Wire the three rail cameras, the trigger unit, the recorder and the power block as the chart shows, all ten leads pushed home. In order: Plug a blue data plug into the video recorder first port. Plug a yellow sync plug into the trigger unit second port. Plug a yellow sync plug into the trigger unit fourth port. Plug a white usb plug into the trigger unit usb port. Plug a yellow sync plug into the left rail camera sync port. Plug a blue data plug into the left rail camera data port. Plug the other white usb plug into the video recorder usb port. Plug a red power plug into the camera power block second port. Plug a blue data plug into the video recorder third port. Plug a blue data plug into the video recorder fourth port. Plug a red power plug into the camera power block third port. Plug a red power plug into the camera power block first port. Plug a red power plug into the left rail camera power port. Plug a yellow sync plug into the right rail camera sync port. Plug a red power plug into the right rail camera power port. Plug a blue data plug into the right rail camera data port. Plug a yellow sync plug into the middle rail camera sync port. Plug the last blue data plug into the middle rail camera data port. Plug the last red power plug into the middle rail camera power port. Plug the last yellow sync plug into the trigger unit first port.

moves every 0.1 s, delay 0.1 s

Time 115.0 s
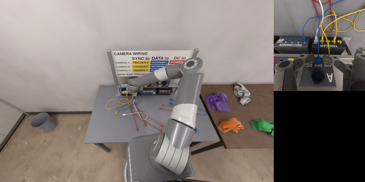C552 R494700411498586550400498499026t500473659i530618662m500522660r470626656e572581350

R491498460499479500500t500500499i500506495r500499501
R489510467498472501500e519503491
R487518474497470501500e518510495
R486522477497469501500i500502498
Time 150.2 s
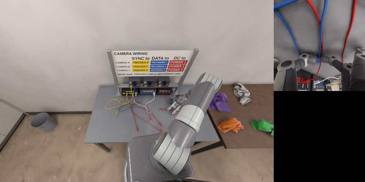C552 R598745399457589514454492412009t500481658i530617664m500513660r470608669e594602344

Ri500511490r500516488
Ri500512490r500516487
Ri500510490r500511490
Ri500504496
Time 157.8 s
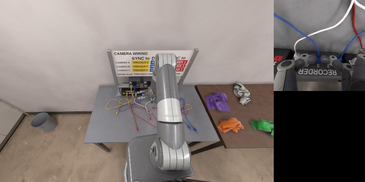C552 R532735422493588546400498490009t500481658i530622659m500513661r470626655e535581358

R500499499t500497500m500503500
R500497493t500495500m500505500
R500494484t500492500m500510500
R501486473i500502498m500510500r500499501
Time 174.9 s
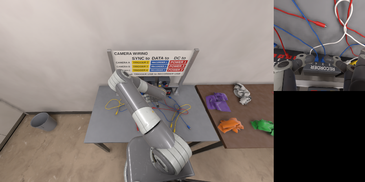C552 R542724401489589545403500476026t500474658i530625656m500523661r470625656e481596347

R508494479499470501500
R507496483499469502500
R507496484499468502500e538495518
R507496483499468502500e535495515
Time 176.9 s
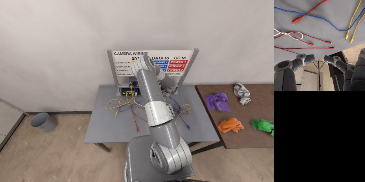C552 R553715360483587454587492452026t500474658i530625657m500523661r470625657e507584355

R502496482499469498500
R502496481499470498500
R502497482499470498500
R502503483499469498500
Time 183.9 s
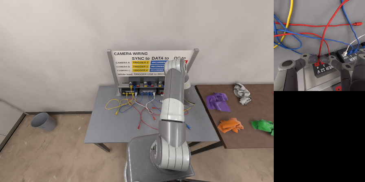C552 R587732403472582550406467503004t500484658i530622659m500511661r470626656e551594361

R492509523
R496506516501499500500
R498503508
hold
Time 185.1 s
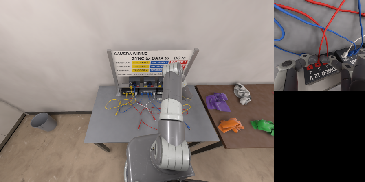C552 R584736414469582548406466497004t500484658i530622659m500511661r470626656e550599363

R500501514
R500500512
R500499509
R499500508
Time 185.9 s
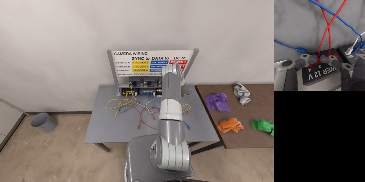C552 R584736422469582547406466497004t500483658i530622659m500511660r470626656e550601363

R500500505
R500500508
R500499509
R500499510
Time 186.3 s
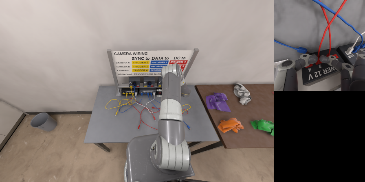C552 R584736423469582547406466497004t500483658i530622659m500511660r470626656e550602363

hold
hold
hold
hold
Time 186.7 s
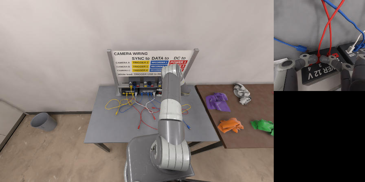C552 R584736425469582548406466497004t500483658i530622659m500510660r470626656e550602363

hold
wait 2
R500500500t500506496i500501499m500490494
R500500499t500501499i500501500m500498499
Rt500499500i500499500m500501500
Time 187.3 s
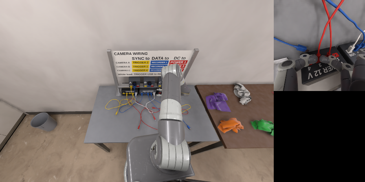C552 R584736425469582548406466497004t500483658i530622659m500510660r470626656e550602363

R500500498t500497500i500501500m500503500
R501496495500499500500t500496500i500500501m500504500e496498500
R501491493500499498500t500493500i500499501m500509500e491493500
R501486493499497491500t500494500i500501499m500510500r500499501e480486500
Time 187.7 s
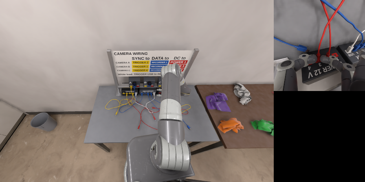C552 R584734423469583547406467496012t500479658i530623659m500514660r470626656e548601363

R501484494498495485500i500501499
R500486496498494484500
R500489498498495485500
R501494499499497491500i500505496
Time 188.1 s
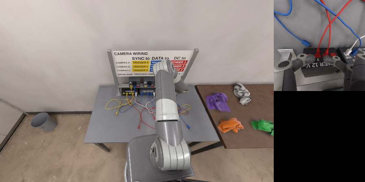C552 R585728421485589544401489489024t500475658i530621660m500522660r470625657e534594363

hold
hold
Ri500501499
hold
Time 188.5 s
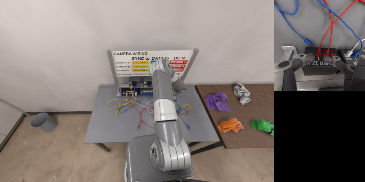C552 R585728421487589543401491488024t500475658i530625657m500522660r470625657e532594363

hold
hold
R499507501t500501500
R498514503500500499500m500499500
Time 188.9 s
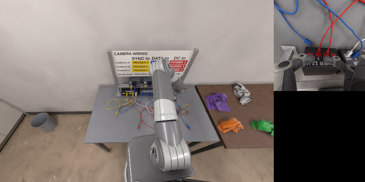C552 R585729421487589543401491488024t500475658i530625657m500522660r470625657e533595363

R497517503
R497517503t500501500
R498516501500501500500
R498514500
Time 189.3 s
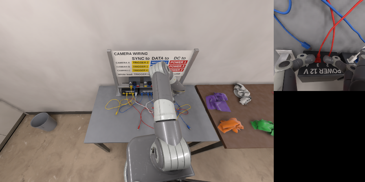C552 R584737422488589543401492489022t500476658i530625657m500521660r470625657e533601364

R499508500
hold
Rm500501501
hold
Rt500504500m500497501
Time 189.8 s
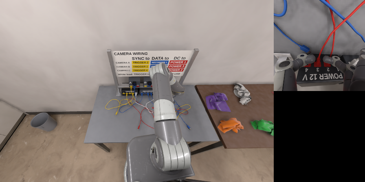C552 R583738422487589543401491489022t500476658i530625657m500521659r470625657e533602365

Rt500505500m500496501
Rt500505500
Rt500504500m500496501
Rt500504500m500496501
Rm500495500
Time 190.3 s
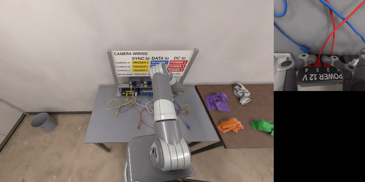C552 R583738422487589543401491489012t500481658i530625657m500516660r470625657e533602365

Rt500499500m500495500
Rm500495500
Rt500503498i500499501m500495497r500499501
Rt500511494i500495504m500486491r500494505
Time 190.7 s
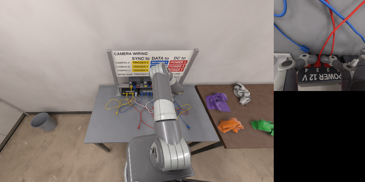C552 R583738422487589543401492489007t500481658i530625657m500511660r470625657e533602365

Rt500518489i500493506m500477483r500493506
Rt500518489i500493506m500475482r500493506
Rt500514493i500492506m500480488r500492506
Rt500515492i500492506m500478486r500492506
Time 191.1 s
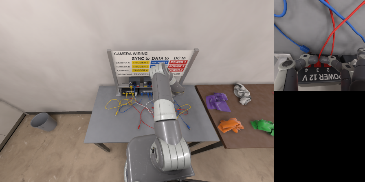C552 R584739422488589543401492489000t500485656i530618663m500509658r470618663e533602365

Rt500516491i500492506m500476483r500492506
Rt500517490i500492505m500474482r500492505
Rt500518489i500492505m500474481r500492505
Rr500492505
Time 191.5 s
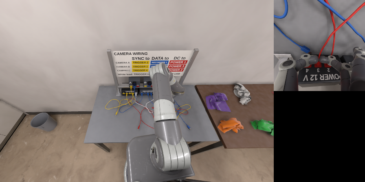C552 R584739422488589543401492489000t500486656i530608670m500509659r470608670e533602365

Ri500493504m500473481r500492504
hold
hold
Ri500515490r500517489
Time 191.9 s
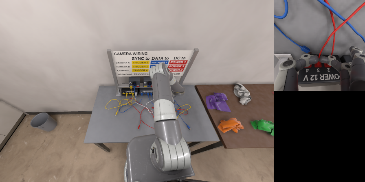C552 R584739422488589543401492490000t500486657i530601674m500509659r470599674e533602365

Ri500517489r500517489
Ri500517489r500517489
Ri500515488r500514490
hold
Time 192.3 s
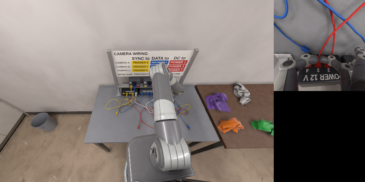C552 R584739422488589543401491490000t500486657i530618663m500509659r470616664e533602365

Rr500508493
hold
hold
hold
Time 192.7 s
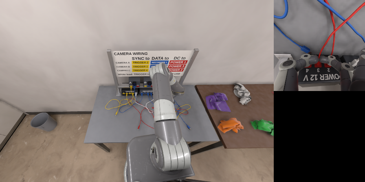C552 R584739422488589543401491490000t500486657i530626656m500509659r470625656e533602365

R498497502
R498495502
R498495502
hold
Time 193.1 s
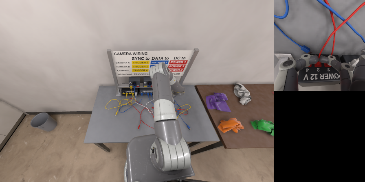C552 R584738421488590543401491490000t500486657i530626656m500508659r470626655e533601364

hold
R499497506
R498497509
R498497511
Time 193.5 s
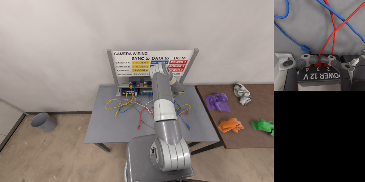C552 R584738422488590542401492490000t500486657i530626656m500509659r470626655e533602365

R498497513
R498497512
R498497510
Re496502500
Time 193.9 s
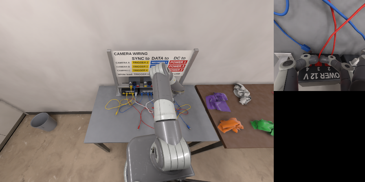C552 R584738423488590542401491489000t500486657i530626656m500509659r470626655e533602365

hold
hold
R498497505t500498501i500499501m500493495r500499502
R498497501t500486503m500517501
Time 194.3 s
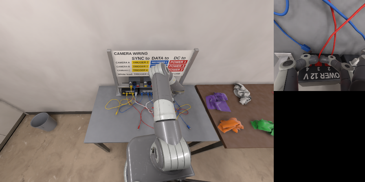C552 R584737423488590543401492490000t500486657i530626656m500509659r470626655e532602365

R498497500t500485501m500521500
R499498499t500485500m500522500
R501497490t500495499m500508500
R502493481t500501500m500500501
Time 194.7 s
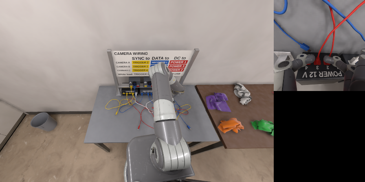C552 R584736422488589543401492489033t500472658i530625657m500528659r470624658e532600364

R503483470t500503500m500495501
R502476462500502500500
R496478462501512500500e486471491
R489484465500522501500e476474490
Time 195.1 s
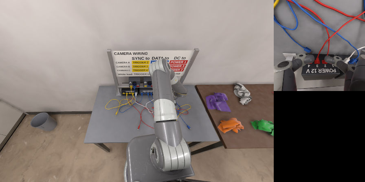C552 R584729408490589544401492493028t500474658i530625657m500524660r470624658e529589361

R484492473500527501500
R483498480500530500500
R483500483500531500500
R482500483500531500500
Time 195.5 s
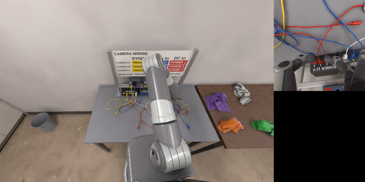C552 R578726396508589546407491535027t500474658i530625657m500524660r470624658e516582356

R482500483501531499500
R482500484501531499500
R482500485500530499500
R482501485500530499500
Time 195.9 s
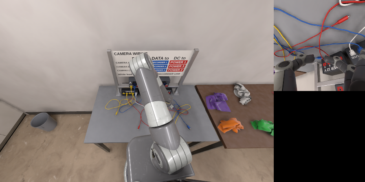C552 R571725389529588538434490574027t500474658i530625657m500524660r470624658e501579351

R483500485500531499500
R482500486500531499500
R482500486500531499500
R483501486500531499500
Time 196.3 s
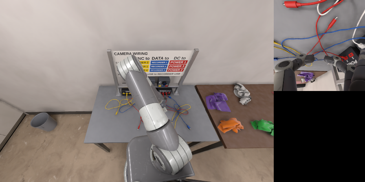C552 R563726382544588521475490596027t500474658i530625657m500524660r470624658e489579345

R484500486500531499500
R484500487500531499500
R484500487500531499500
R484500487500530499500e493508499
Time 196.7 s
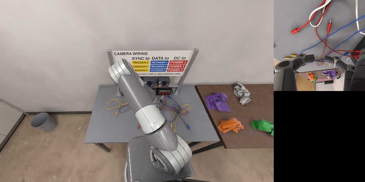C552 R556726374549587498523489597027t500474658i530625657m500524660r470624658e482582341

R485500487500530499500e498508502
R485500486499531499500
R485500486499531499500
R486501487500530500500
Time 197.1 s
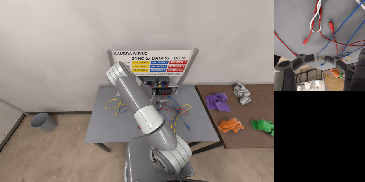C552 R549725367545586476565488575027t500474658i530625657m500524660r470624658e481585342

R489505488500529500500
R492510491499528500500
R496516495499524500500
R500520499500519500500
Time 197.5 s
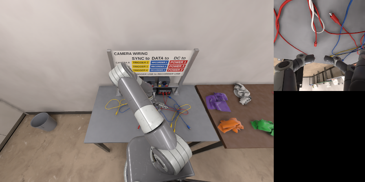C552 R544728362531586459591487540027t500474658i530625657m500524660r470624658e485591347

R501519500500514501500
R501514500500510501500
R501507500
hold
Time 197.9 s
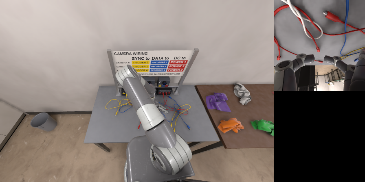C552 R544736362522586453597487522027t500474658i530625657m500524660r470624658e489597352

hold
R500499500500500500500
hold
hold
R500506499500492500500t500502500m500496500
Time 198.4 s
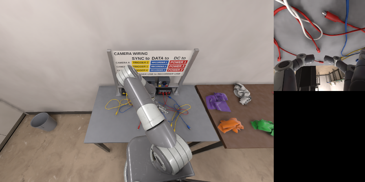C552 R544736362522586453597487521027t500474658i530625657m500524660r470624658e489596352

R499511498500485500500t500503500m500495500
R498512497500484500500m500495500
R498512498501486501500t500504500m500496500
R500511499501492500500t500504500
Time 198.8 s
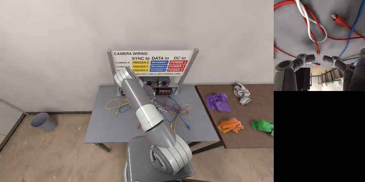C552 R544740361530586458591488540020t500476658i530625657m500519660r470624658e485599350

R500510500500497500500t500504500
R500510500t500501499i500499501m500496499r500500499
R500509500t500505497i500496503m500490495r500498502
Rt500501499i500499500m500497499r500501499
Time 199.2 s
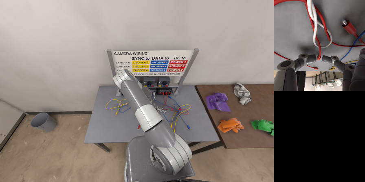C552 R543745361532586460588488545014t500479658i530625657m500516660r470622659e485603350

R500501500t500501500i500501499m500503501r500505496
Rr500504496
hold
Rt500499501
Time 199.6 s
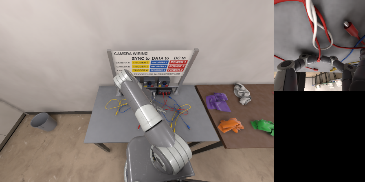C552 R543746361532586460589488545012t500481657i530625656m500516660r470624658e485603351

Rt500505501m500495501
Rm500495500
Rm500495500
Rt500499500m500499499
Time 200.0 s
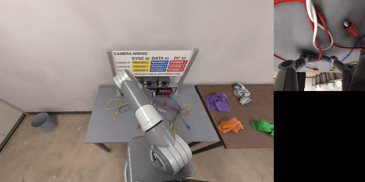C552 R543745361532586460589488545006t500484658i530625657m500513660r470625657e485603351

R500501500t500501498i500497503m500495497r500498502
Rt500503498i500495504m500494497r500495504
Ri500495504m500493497r500494505
Ri500496503r500493506
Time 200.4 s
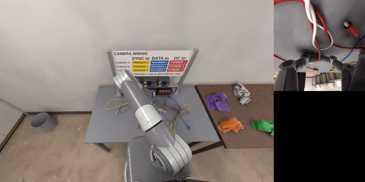C552 R543746361532586460589488545005t500485657i530622660m500513660r470622659e485603351

Rt500504498i500494504m500492496r500495504
Rt500505497i500494504m500491495r500495504
Ri500495504m500490495r500496503
Rt500506497i500496503r500497502
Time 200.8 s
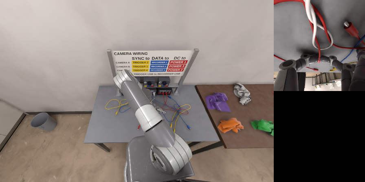C552 R543746361532586460589488545005t500485657i530616664m500512660r470615665e485603351

Ri500496503m500489494r500497502
Rt500507496i500496503m500488493
Rt500508496i500496503m500487493r500498502
hold
Ri500495504m500486492r500497502
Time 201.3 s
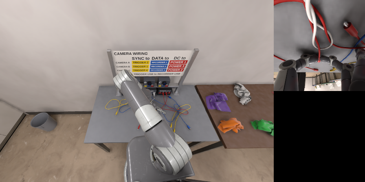C552 R543746361532586460589488545004t500485658i530615665m500512660r470612667e484603350

Rt500509495i500494504m500485491r500499500
Rt500510495m500484491
Rt500510494i500495503m500483490r500498501
Rt500511494i500494504r500497502
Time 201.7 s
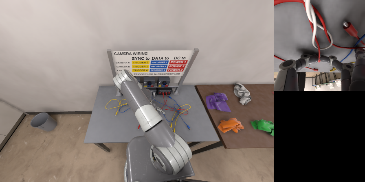C552 R543745361532586461589487545004t500485658i530614666m500512660r470609669e484603350

Ri500493505m500482489
Rt500511493m500481488r500497502
hold
Rt500512493m500480487r500497501
hold
Rt500513492m500478486r500498501
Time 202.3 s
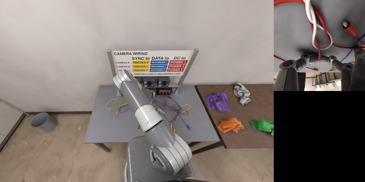C552 R543745361532586461588487545004t500485658i530613666m500512660r470605671e484603350

Ri500508494r500509495
Ri500516487r500516489
Rr500517488
Ri500513487r500514489
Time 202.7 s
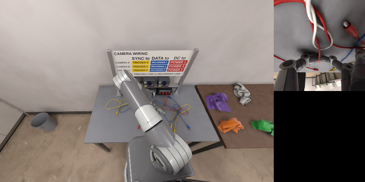C552 R543745361532586461588487545004t500485658i530622659m500512661r470615665e484603350

Ri500503497r500509493
Ri500498502
hold
hold
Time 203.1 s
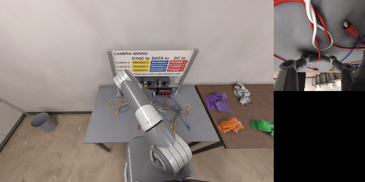C552 R543745361532586460589488545004t500485658i530628654m500512661r470626656e485603351

hold
hold
R503492496500498500500
R507483493500495500500
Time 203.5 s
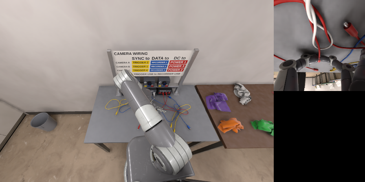C552 R544744360532586460588488546004t500485658i530626656m500512661r470626656e485601350

R516473487500491500500
R527468482499487500500
R538472478499483501500
R545480474499481501500
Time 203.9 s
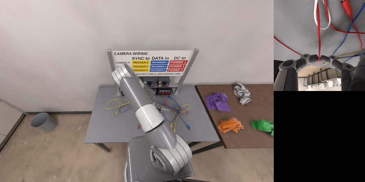C552 R555732353538586467577490563004t500485658i530626656m500512661r470626656e487588347

R548484473499480500500
R549485475498478500500
R548486481498475500500
R546487489498472500500
